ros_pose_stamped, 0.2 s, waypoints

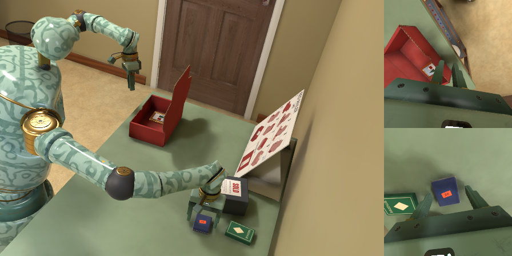R 618 -475 784, -1 -2 -100, -85 53 0, 80. L 511 203 897, 6 -20 -98, -5 98 -20, 21. Base. Camera 147 -1265 1830, 34 73 -59, 94 -32 15
right_pose: {position: {x: 0.6183, y: -0.4750, z: 0.7844}, orientation: {x: 0.485, y: -0.874, z: 0.004, w: 0.009}}
right_gripper: {position: 0.0804}
left_pose: {position: {x: 0.5114, y: 0.2031, z: 0.8969}, orientation: {x: -0.027, y: 0.994, z: -0.100, w: 0.029}}
left_gripper: {position: 0.0208}
base: {forward: 0.0000, left: 0.0000, turn_left: 0.000}

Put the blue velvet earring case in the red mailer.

right_pose: {position: {x: 0.6188, y: -0.4743, z: 0.7734}, orientation: {x: 0.486, y: -0.874, z: 0.006, w: 0.008}}
left_pose: {position: {x: 0.5114, y: 0.2032, z: 0.8968}, orientation: {x: -0.027, y: 0.994, z: -0.101, w: 0.029}}
